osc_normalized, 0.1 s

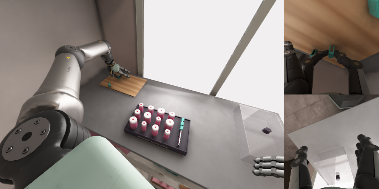R 453 -252 149, 0 0 -100, 0 100 0, 126, tips 0 -75 145, 23 74 147, 0 74 147, -23 74 147. L 591 721 43, 33 7 -94, -60 78 -15, 8, tips 0 13 145, 23 -98 133, 0 -13 146, -23 -99 133. Base. Head 40 44. Camera 118 55 589, 55 47 -69, 65 -76 0

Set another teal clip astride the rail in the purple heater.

[0.000, 0.000, 0.000, 0.000, 0.000, 0.000, -1.00, 0.000, 0.000, 0.000, 0.000, 0.000, 0.000, 0.000, 0.000, 0.000, 0.000, 0.000, 0.000, -0.002, -0.119, 0.039, 0.009, 0.009, -0.014, 1.00, 0.000, 0.000, 0.000, 0.000, 0.013, 0.006, 0.000, 0.000, 0.000, 0.000, 0.017, 0.014, 0.000, 0.000, 0.000, 0.000, 0.000]
